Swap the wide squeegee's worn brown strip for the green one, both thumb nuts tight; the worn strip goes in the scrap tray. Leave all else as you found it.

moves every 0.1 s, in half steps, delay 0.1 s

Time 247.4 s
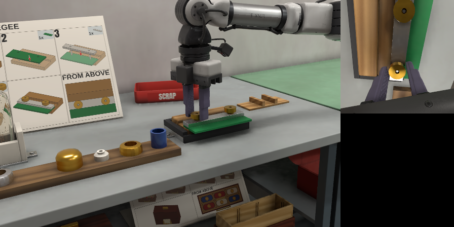C519 R512574455500600500568500427037e599526474

hold
hold
R500500500500452500500e502498501
R500500500500406500500
R500500500500380500500
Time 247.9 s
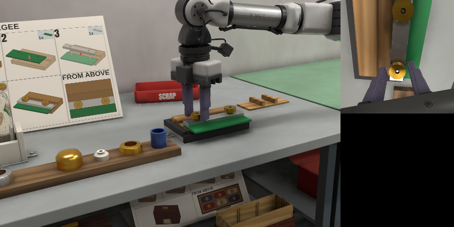C519 R512574455500600500575500434037e599526474

R500500500500380500500
R500500500500378500500
R500500500500378500500e503488502
R500500500500378500500
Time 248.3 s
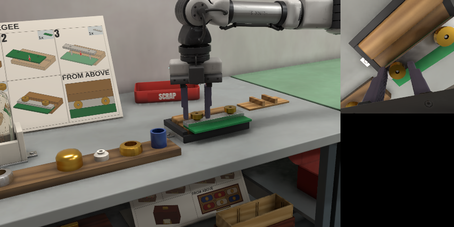C519 R512574455500600500599500510037e600522475

R500500500500378500500
R500500500500378500500
R500500500500378500500
R500500500500378500500e502492501
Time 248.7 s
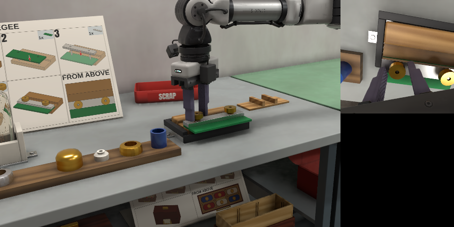C519 R512574455500600500550500587037e600518475

R500500500500378500500
R500500500500380500500
R500500500500380500500
R500500500500378500500
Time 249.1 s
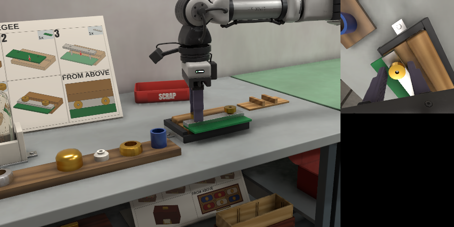C519 R512574455500600500479500598037e600516475

R500498500500378500500e502492501
R500498500500378500500
R500500500500378500500
R500500500500378500500
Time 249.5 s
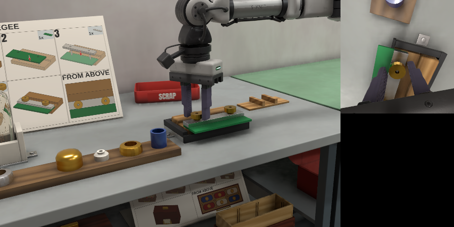C519 R512574455500600500409500541037e600514476

R500500500501378498500e502494501
R500500500501378498500
R500500500500378500500
R500500500500380500500
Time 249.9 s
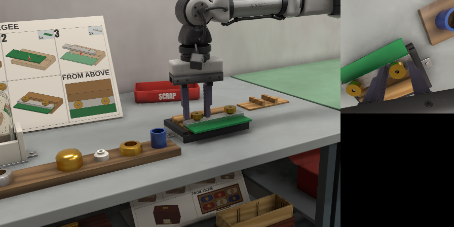C519 R512574455500600500409500459037e600512476

R500500500500380500500
R500500500501378498500e496498500
R500500500501386498500
R500500500500424500500
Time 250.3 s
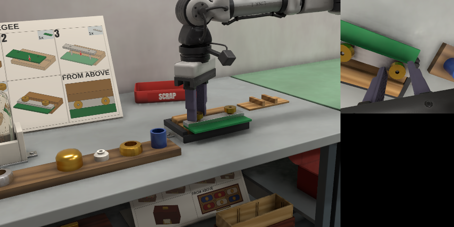C519 R512574455500600500469500405037e599511476

hold
R500500500500494500500
R500500500500500500479
hold
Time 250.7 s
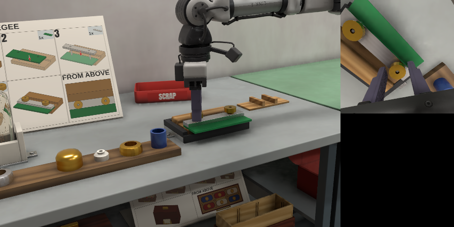C519 R512574455500600500492500400037e600511476

hold
hold
hold
hold
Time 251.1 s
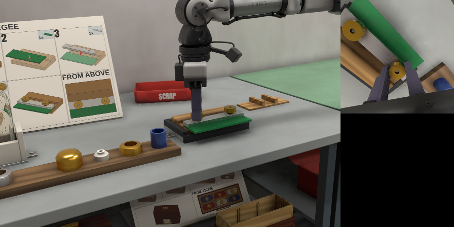C519 R512574455500600500492500400027e600511476

R500500500500508500500
R500500500500546500500
R500500500500590500500
R500500500500616500500
R500500500500622500500e500508500
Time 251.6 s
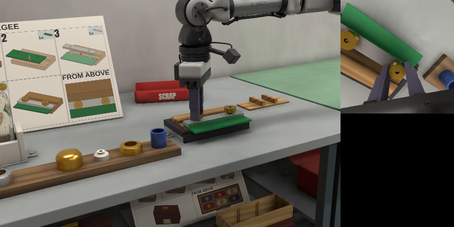C519 R512574455500600500454500411027e600511476

R500500500500622500500
R500500500499622502500
R500500500499622502500e503512499
R499500502499622502500
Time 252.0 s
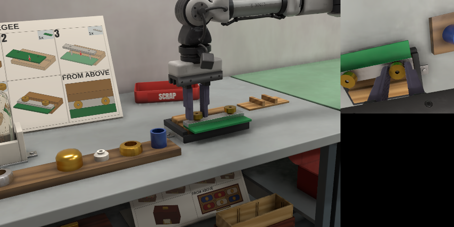C519 R512574455500600500406500465027e600512476

R499500502499622502500
R500500500501622503500
R502500501502622501500e503512499
R502500501500622500500
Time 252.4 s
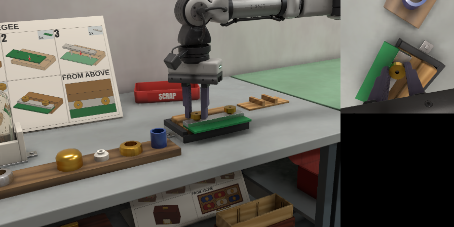C519 R512574455500600500417500556027e599514476

R502500501499622502500
R500500500502622501500
R500500500502620501500e503512499
R500500500500620500500
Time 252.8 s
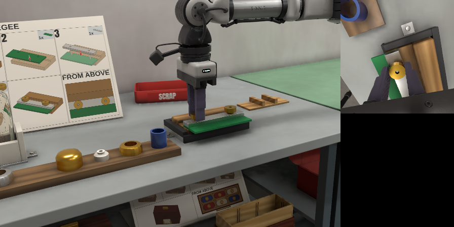C519 R512574455500600500476500597027e600516475

R502500501500622500500
R502500501500622500500e501516498
R500500500502622501500
R500500500500622500500
